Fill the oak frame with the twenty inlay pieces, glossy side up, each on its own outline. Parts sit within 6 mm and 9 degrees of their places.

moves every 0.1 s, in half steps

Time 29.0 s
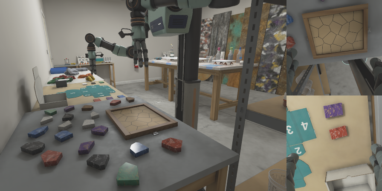C516 R405538560500600500526500404126t500425646i512574647m488574647e478505580 L496515433500600500473500596126t500575645i512426647m488426647e568457401

R501498503t500501500i500499500m500499500 L504498502
R509504504t500509500i500491500m500491500 L484482506503502508500
R519512507500498500500t500512500i500488500m500488500 L452460513506504520500
R532522511500496500500t500511500i500490500m500490500 L428442526511510532500
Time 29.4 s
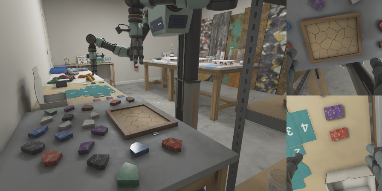C516 R408540560500600500527501404111t500435646i512564647m488564647e480506580 L489510435491600504476494597126t500575645i512426647m488426647e567459401

R542526513500494500500t500507502i500496501m500496501 L420438542518514537500
R552532516500494500500t500498500i500498500m500498500 L426440558522518537500
R560536517500492500500t500499499 L432444574527522537500
R564534519500492500500t500500498i500499499m500499499 L448458582530524530500
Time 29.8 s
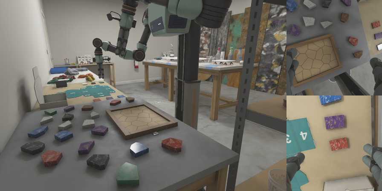C516 R418547563500600501532501405106t500437646i512560647m488560647e490511583 L473498447468592523494474596126t500575645i512426647m488426647e561471404

R568530521498492499500t500508501i500495501m500495501 L463474589533524524500
R569526522498492499500t500522501i500484501m500484501 L480492590534524518500
R569524522500492500500t500499500i500501500m500501500 L496506593536524513500
R570522520500492500500t500494499i500505499m500505499 L512520596539522507500
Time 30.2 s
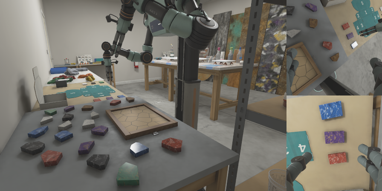C516 R433553567500600500538500407090t500446647i512554648m488554648e505516587 L469497467465578551514451586126t500575645i512426647m488426647e556488414

R570518520500494500500 L527530597541520502500
R570512520500494500500i500504499m500504499 L542538599541518497500
R574510522500492500500 L553544603545516493500
R572506521500492500500 L564544599545510490500
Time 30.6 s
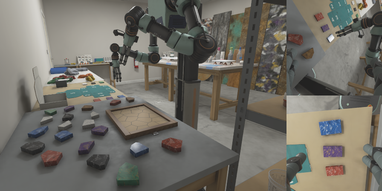C516 R447555571499600500542500409104t500439646i512560647m488560647e520517591 L478505488474559576521427564126t500575645i512426647m488426647e563502431

R570504520501492498500 L572542596546506486500
R570500520501492498500 L582538594547500485500
R570496520500492500500 L583532590548496483500
R566492520500494500500 L581524580544492481500
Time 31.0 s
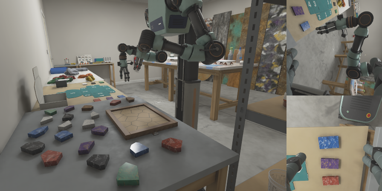C516 R462555575499600500547501412104t500439646i512560647m488560647e535516595 L494512508478533592511407536126t500575645i512426647m488426647e583508454

R559490517498494499500 L572514567539490483500
R547492513498494499500 L558508554531490486500
R533494509500496500500 L540504537520492490500
R519494507 L524502520512496493500
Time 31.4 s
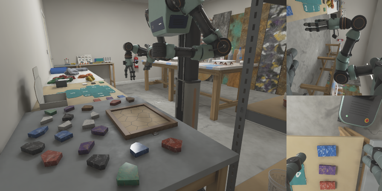C516 R471554578499600500550500414104t500439646i512560647m488560647e545513598 L505513518473516595501401517126t500575645i512426647m488426647e598502472

L510500507506498496500
R501500498501500498500
L498500499
hold
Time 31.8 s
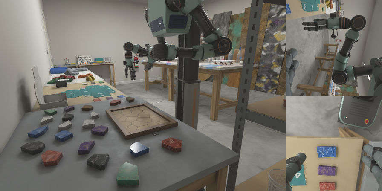C516 R471554578500600500550500414104t500439646i512560647m488560647e546513598 L506513518473515595500401515126t500575645i512426647m488426647e600501474

B498503506
B493510520
B485520538
B479528553
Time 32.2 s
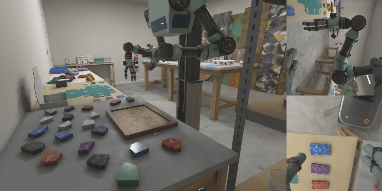C516 R472554569501600500557499418104t500439646i512560647m488560647e546513595 L511513512466515593498401515126t500575645i512426647m488426647e607501474

B476531561
B476531561
B479527552
B485519538
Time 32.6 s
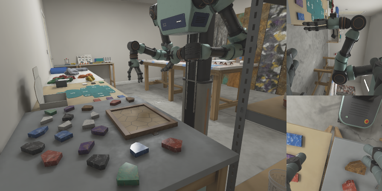C516 R484553544499600501569501428104t500439646i512560647m488560647e550513583 L532513495452514586497401514126t500575645i512426647m488426647e630501475

R491502509 B493509520
B499501510
B502498512
B503498525
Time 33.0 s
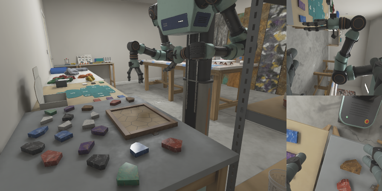C516 R482554542500600500573500431104t500439646i512560647m488560647e549513582 L532513494448515584495401515126t500575645i512426647m488426647e635501478

B503499538
B503499549
B503499558
B504499567
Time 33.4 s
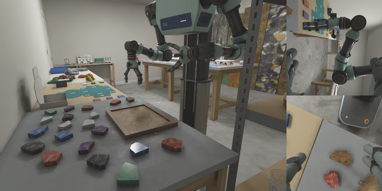C516 R480553527500600500582500443104t500439646i512560647m488560647e541513578 L537513487436515575493401514126t500575645i512426647m488426647e639501485

B505498573
B506498577
B506498582
B506498581
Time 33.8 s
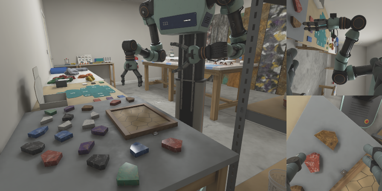C516 R480554506500600500593500462104t500439646i512560647m488560647e528513569 L543513480421515559490401512126t500575645i512426647m488426647e645501501

B505498580
B505498577
B505498572
B504498565
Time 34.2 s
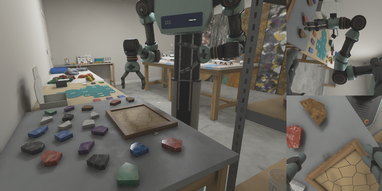C516 R484553486500600500599500484104t500439646i512560647m488560647e517513557 L552513475410515540488401509126t500575645i512426647m488426647e646501517

B504498557
B503499548
B503499537
B502500526
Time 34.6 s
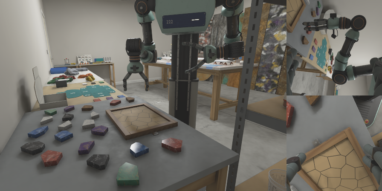C516 R489554474500600500600500497104t500439646i512560647m488560647e512513549 L558513472405515528487401508126t500575645i512426647m488426647e645501528

B501500512
hold
hold
R490500498500508500500t500505500i500496500m500496500 B500500500
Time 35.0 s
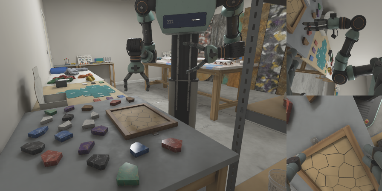C516 R489554473500600500600500497104t500439646i512560647m488560647e511513548 L558513472405515527487401508126t500575645i512426647m488426647e645501529

R478502494500518500500t500512500i500489500m500489500
R466504488500532500500i500489500m500489500
R452506484500546500500i500489500m500489500
R435508478500560500500t500504500i500489500m500489500
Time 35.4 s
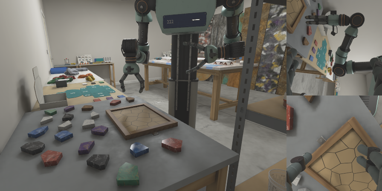C516 R482555471500600500596500472080t500450646i512548647m488548647e498513547 L558513472405515527487401508126t500575645i512426647m488426647e645501529

R422510472500572500500t500503500i500489500m500489500
R413510470500582500500t500505500i500495500m500495500
R409512468500588500500t500507500i500496500m500496500
R411512469500590500500t500500499i500497500m500497500
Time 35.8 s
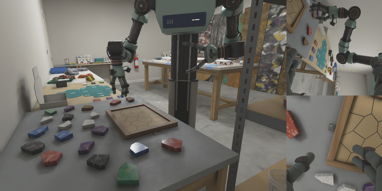C516 R463557464500600501565501424067t500456646i512540647m488540647e473509543 L558513472405515527487401508126t500575645i512426647m488426647e645501529

R409512468499592502500t500510499i500488499m500488499
R407512467499590502500t500503500i500499500m500499500
R411512469497588501500t500510499i500494499m500494499
R411512469499588502500t500499500i500505500m500505500
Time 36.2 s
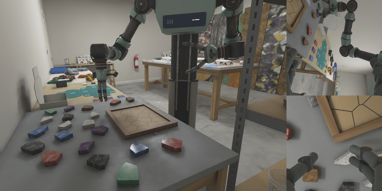C516 R444560457500600500505500400054t500463645i512534646m488534646e460503536 L558513472405515527487401508126t500575645i512426647m488426647e645501529

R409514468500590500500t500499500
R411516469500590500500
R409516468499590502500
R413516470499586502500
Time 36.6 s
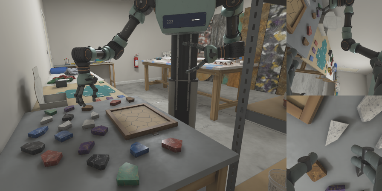C516 R425564450501600500444501417060t500461645i512538646m488538646e454501526 L558513472405515527487401508126t500575645i512426647m488426647e645501529

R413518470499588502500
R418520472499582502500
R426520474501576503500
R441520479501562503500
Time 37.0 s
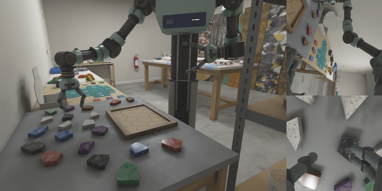C516 R408568444501600500408501461061t500461645i512538646m488538646e451498511 L558513472405515527487401508126t500575645i512426647m488426647e645501529

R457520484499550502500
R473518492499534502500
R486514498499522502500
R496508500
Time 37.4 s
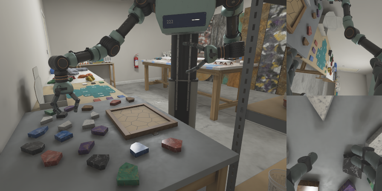C516 R402572443501600500401501483061t500461645i512538646m488538646e451495503 L558513472405515527487401508126t500575645i512426647m488426647e645501529

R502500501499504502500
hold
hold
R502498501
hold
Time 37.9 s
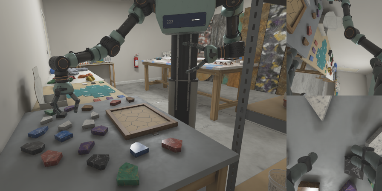C516 R402573442500600500401500484061t500461645i512538646m488538646e451495503 L558513472405515527487401508126t500575645i512426647m488426647e645501529

R502490501
R501478503
R501460503
R501442503
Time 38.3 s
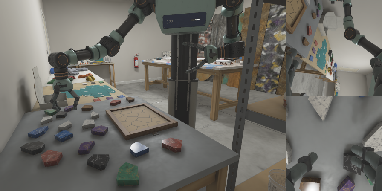C516 R402567442500600500401500484061t500461645i512538646m488538646e450495505 L558513472405515527487401508126t500575645i512426647m488426647e645501529

R501440503
R502454501
R502474501
R502488501
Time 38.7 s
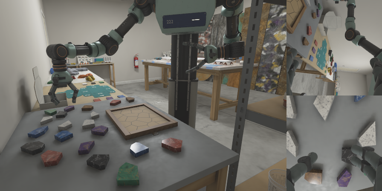C516 R402559442500600500401500484061t500461645i512538646m488538646e448493508 L558513472405515527487401508126t500575645i512426647m488426647e645501529

hold
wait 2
R504496502
R504494502
hold
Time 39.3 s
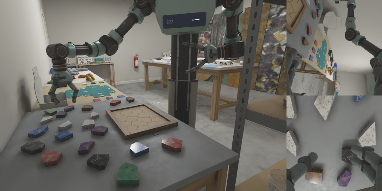C516 R402559442500600500401500484061t500461645i512538646m488538646e448493508 L558513472405515527487401508126t500575645i512426647m488426647e645501529

hold
hold
R503502504 L504504502
R503514504e501518498 L504516502e500518500
R504530502e501534498 L501530503e500534500
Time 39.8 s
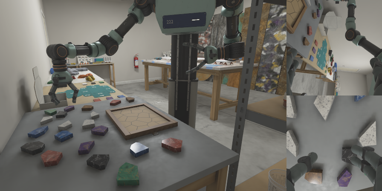C516 R402560443500600500401500484061t500461645i512538646m488538646e448494508 L558515472405515527487401508126t500575645i512426647m488426647e645502529

R502536501e499542497 L501536503e500542500
R502526501e499532497 L502528501e502532501
R502510501e500514500 Le503516499
hold
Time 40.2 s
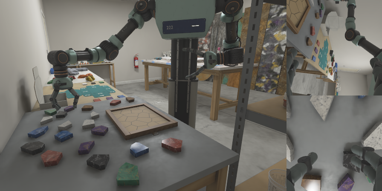C516 R402566442500600500401500484061t500461645i512538646m488538646e448501508 L558521472405515527487401507126t500575645i512426647m488426647e645509529

hold
hold
hold
R491498509
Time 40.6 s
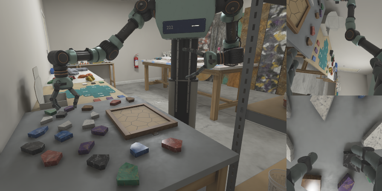C516 R402566443500600500401500484061t500461645i512538646m488538646e448501508 L558521472405515527487401508126t500575645i512426647m488426647e645509529

R481498517
R464498529
R454500536
R453510538500502500500
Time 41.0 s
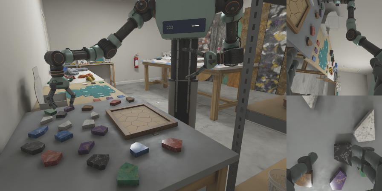C516 R394567449500600500401500484061t500461645i512538646m488538646e445498510 L558521472405515527487401508126t500575645i512426647m488426647e645509529

R460522534
R475526519
R489522508
R501512503 L504500502
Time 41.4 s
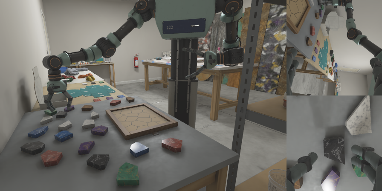C516 R389572452501600500401501485061t500461645i512538646m488538646e444497508 L558521472405515527487401508126t500575645i512426647m488426647e645509529

hold
hold
hold
R503512504t500505500i500495500m500495500
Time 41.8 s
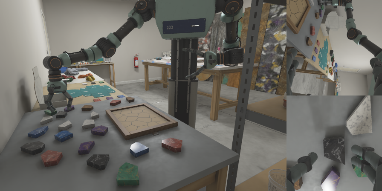C516 R389573452500600500401500485061t500461645i512538646m488538646e444497508 L558521472405515527487401508126t500575645i512426647m488426647e645509529

R503526504
R504528502t500505500i500495500m500495500
R503518499t500505500i500495500m500495500
R502508501t500505500i500495500m500495500
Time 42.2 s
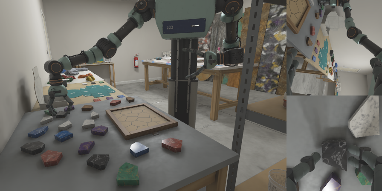C516 R390578452500600500401500485048t500467646i512532646m488532646e445497505 L558521472405515527487401507126t500575645i512426647m488426647e645509529

Rt500505500i500495500m500495500
Rt500505500i500495500m500495500
Rt500505500i500495500m500495500
Rt500501500i500499500m500499500
R502496501t500505498i500497499m500497499
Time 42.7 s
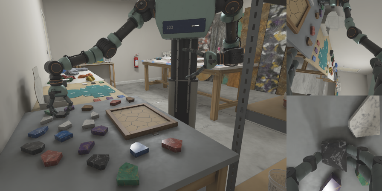C516 R390578452500600500401500485042t500470646i512529647m488529647e445498505 L558521472405515527487401508126t500575645i512426647m488426647e645509529

R502486501t500509497i500495498m500494498
R504472502t500511497i500493498m500492498
R514456502500512500500
R532448502500526500500i500492499
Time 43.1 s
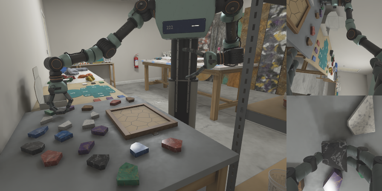C516 R391572452500600500400500490040t500471645i512528646m488529646e444498508 L558521472405515527487401508126t500575645i512426647m488426647e645509529

R565456502500540500500
R593472504500548500500
R615486504500554500500
R623494501501558498500
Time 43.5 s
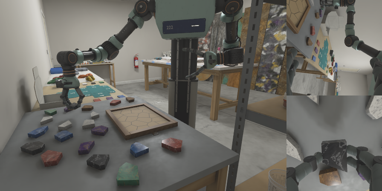C516 R411567453499600500403499525040t500471645i512528647m488529646e446501522 L558521472405515527487401508126t500575645i512426647m488426647e645509529

R628498501501562498500
R625498502500562500500
R627498502500562500500
R623498501501560498500
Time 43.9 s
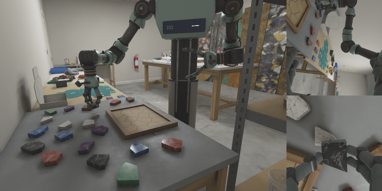C516 R437567453499600500423499564040t500471645i512528647m488529646e455508529 L558521472405515527487401508126t500575645i512426647m488426647e645509529

R619498501501558498500
R606498501500552500500
R590502502500544500500
R571504500500536500500
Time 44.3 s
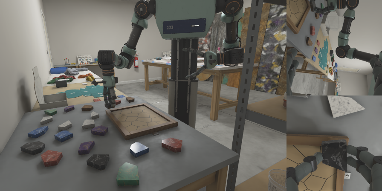C516 R458568453500600500450499587040t500471645i512528647m488529646e471517531 L558521472405515527487401508126t500575645i512426647m488426647e645509529

R547508500500524500500
R528508502501514498500
R513506502
hold
